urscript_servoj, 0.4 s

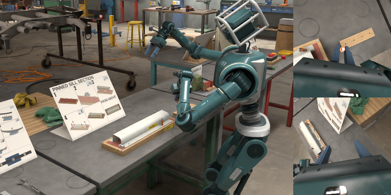R joints 85 44 -48 94 -98 91 9, 558 -193 351, 49 38 -78, 60 -80 -1, 74. L joints 49 16 -58 124 -131 93 21, 364 -57 127, 25 -48 -84, -89 -46 0, 14. Torso joints 418. Base. Camera 178 1793 816, 19 -92 -35, -98 -20 -1
servoj([1.4867, 0.7666, -0.8390, 1.6383, -1.7112, 1.5828, 0.1569]) # right
rq_move(84) # right
servoj([0.8596, 0.2784, -1.0175, 2.1616, -2.2882, 1.6248, 0.3622]) # left
rq_move(222) # left
set_torso([0.418])
set_base([0.000, 0.000, 0.0000])

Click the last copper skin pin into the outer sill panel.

servoj([1.4870, 0.7664, -0.8395, 1.6388, -1.7119, 1.5833, 0.1577]) # right
servoj([0.7877, 0.5450, -0.8308, 2.2181, -2.1834, 1.5799, 0.2795]) # left
rq_move(254) # left
set_base([0.000, 0.000, 0.0003])
